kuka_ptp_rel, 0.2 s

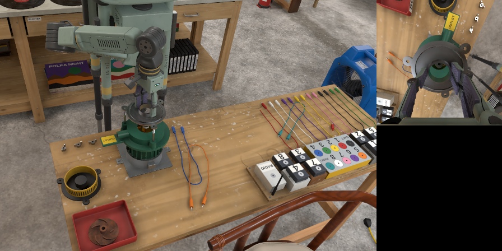R joints 85 111 -58 117 -56 106 116, 554 -113 248, 0 0 -100, -96 -30 0, 52. Torso joints 613. Base. Camera 1357 -430 998, -62 38 -69, 41 90 13

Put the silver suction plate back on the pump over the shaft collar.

PTP_REL {A1 0.22, A2 -0.64, A3 -0.75, A4 1.20, A5 -0.70, A6 -0.83, A7 0.29}
GRIP(44.1)
